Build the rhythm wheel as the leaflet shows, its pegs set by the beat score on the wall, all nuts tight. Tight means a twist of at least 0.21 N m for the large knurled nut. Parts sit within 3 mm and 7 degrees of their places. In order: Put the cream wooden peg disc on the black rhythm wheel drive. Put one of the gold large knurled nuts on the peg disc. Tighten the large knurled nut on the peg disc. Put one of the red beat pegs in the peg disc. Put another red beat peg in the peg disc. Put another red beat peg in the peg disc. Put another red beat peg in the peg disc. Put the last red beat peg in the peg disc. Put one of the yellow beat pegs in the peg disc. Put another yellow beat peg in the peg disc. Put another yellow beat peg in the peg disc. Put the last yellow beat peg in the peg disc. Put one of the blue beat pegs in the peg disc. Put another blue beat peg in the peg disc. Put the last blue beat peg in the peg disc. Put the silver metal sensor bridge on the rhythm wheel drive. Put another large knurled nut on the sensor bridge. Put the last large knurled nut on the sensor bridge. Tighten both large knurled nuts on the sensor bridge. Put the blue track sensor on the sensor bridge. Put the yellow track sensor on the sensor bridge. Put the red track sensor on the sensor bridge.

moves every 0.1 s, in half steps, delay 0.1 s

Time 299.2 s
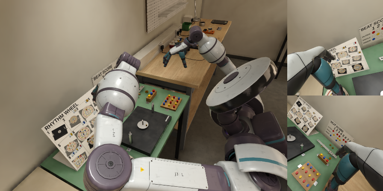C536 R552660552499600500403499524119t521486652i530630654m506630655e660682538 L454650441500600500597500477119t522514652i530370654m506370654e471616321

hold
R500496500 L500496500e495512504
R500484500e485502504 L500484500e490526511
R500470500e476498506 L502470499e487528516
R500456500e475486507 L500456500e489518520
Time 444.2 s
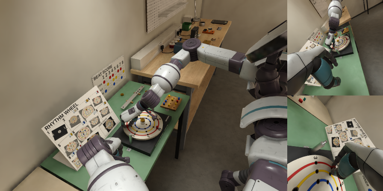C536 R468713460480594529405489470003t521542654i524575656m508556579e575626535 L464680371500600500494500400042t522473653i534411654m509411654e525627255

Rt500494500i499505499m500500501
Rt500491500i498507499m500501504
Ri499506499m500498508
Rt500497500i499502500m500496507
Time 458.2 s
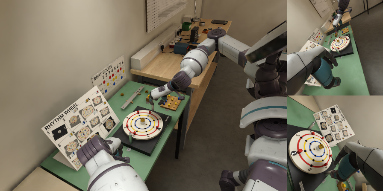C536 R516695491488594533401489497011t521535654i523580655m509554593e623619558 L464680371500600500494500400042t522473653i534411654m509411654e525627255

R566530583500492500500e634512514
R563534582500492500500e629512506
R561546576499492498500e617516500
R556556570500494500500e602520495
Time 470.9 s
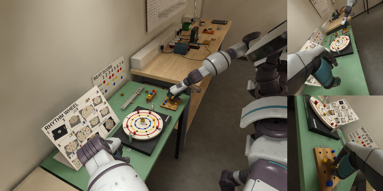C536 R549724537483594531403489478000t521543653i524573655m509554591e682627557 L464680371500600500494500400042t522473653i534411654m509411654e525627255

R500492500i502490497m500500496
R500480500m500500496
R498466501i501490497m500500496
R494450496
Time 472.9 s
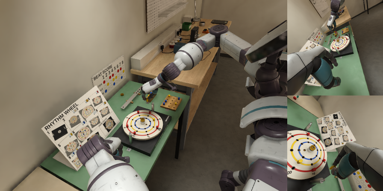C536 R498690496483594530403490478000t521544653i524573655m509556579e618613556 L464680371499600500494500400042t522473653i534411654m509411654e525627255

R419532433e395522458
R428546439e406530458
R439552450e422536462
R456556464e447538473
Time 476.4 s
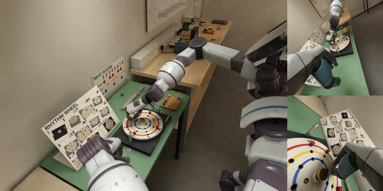C536 R475713477483594530403489478002t520542654i524574656m509556579e587627543 L464680371500600500494500400042t522473653i534411654m509411654e525627255

Ri500501500
Rt501495500i500505500m500500501
Rt501492499i499507499m500500502
Rt501491499i499505499m500499509
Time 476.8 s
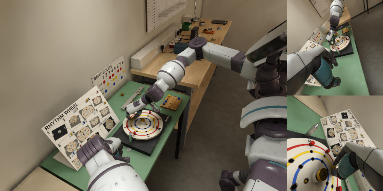C536 R475713477483594530403489478004t520541654i524576656m509556579e587627543 L464680371500600500494500400042t522473653i534411654m509411654e525627255

Rm500499506
Rt501496500m500497506
Rm500498505
R500498500
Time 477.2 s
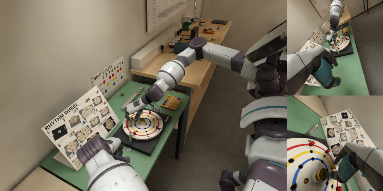C536 R475713477483594530403489478014t521533652i523581655m509554586e587627543 L464680371500600500494500400042t522473653i534411654m509411654e525627255

R500494500t501499501
R500486500t500501501m500501502
R500476500t500503500
R507466506e509474507
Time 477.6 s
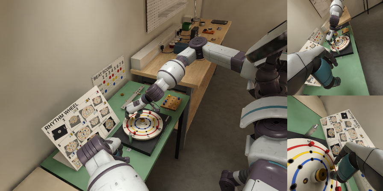C536 R475711477483594530403489478014t522532653i523581655m509552591e588626543 L464680371500600500494500400042t522473653i534411654m509411654e525627255

R518456516t500503500m499501502e524464516
R532450534
R550456555
R565466570e587476541
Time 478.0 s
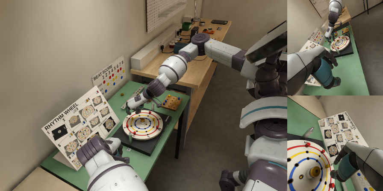C536 R478703480482594530403489478011t522535653i523581655m508554593e592621546 L464680371500600500494500400042t522473653i534411654m509411654e525627255

R575476579e604478544
R579482582e611482541
R579490583e616488537
R580494585e620494531
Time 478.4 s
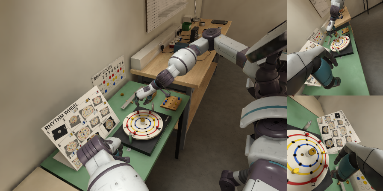C536 R493698495482594530403489478011t522536653i523581655m508554593e613617555 L464680371500600500494500400042t522473653i534411654m509411654e525627255

R580500585e622498526
R580504585e619498518
R580506585
R579510583
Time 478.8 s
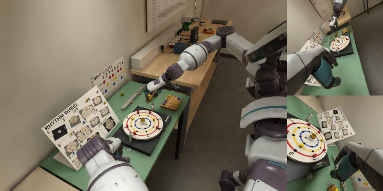C536 R509697512482594530403488478011t522536653i523581655m508554593e638616560 L464680371500600500494500400042t522473653i534411654m509411654e525627255

R578514584
R579524583e611510494
R577530582e605508490
R575536579e594512486
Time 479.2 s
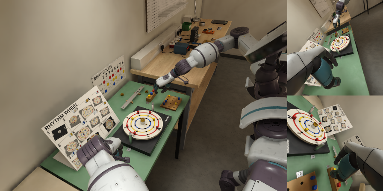C536 R526700530482594531403489478011t522536653i523581655m508554593e662619561 L464680371500600500494500400042t522473653i534411654m509411654e525627255

R572550576e585518485
R562558567
R549568553
R532568534499500498500
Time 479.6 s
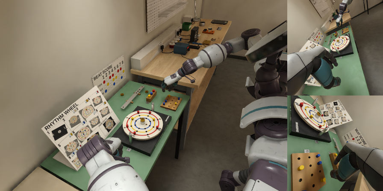C536 R540709545482594531403489478011t522536653i523581655m508554593e679622558 L464680371500600500494500400042t522473653i534411654m509411654e525627255

R516562517
R504548505
R499532498
R500516500
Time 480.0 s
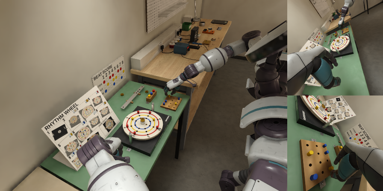C536 R545722550483594530403489478011t522536653i523581655m508554593e680624557 L464680371500600500494500400042t522473653i534411654m509411654e525627255

hold
hold
R500502500
Rt499499500
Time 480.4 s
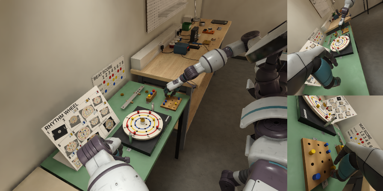C536 R545724549483594530403490478010t521537653i523581655m508554593e680625558 L464680371500600500494500400042t522473653i534411654m509411654e525627255

Rt499498500
hold
Rt500498500
hold
Rt500502500i500497500
Rt500504500i500496500
Ri500496500
Rt501504500i501495500
Rt501503500i501496500
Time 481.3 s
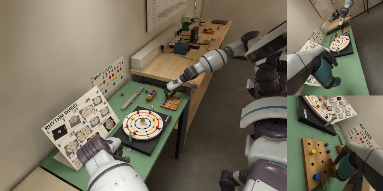C536 R545724549483594530403490478007t521539653i523578655m508554593e680625558 L464680371500600500494500400042t522473653i534411654m509411654e525627255

Rt501503500i501495500
Rt500503500i500496500
Rt500499500i499500500
Rt500503499i500497499m500500499
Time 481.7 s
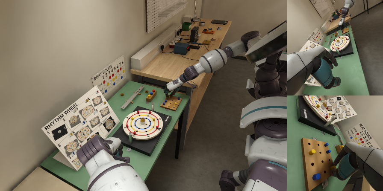C536 R545724549483594530403490478002t521541653i524573655m508554593e680625558 L464680371500600500494500400042t522473653i534411654m509411654e525627255

Rt501507498i501494498m500500496
Rt501509497i501492497
Rt501508498m501500496
R500498500t501508498i501492498m501500496
R500492500m500500496
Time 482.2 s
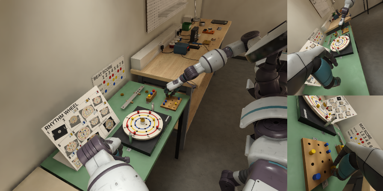C536 R545724549483594530403490478001t521542652i524572654m509554589e680625558 L464680371500600500494500400042t522473653i534411654m509411654e525627255

R500480500m500500496
R499466498m500500496
R494452487
R485442470m500500496
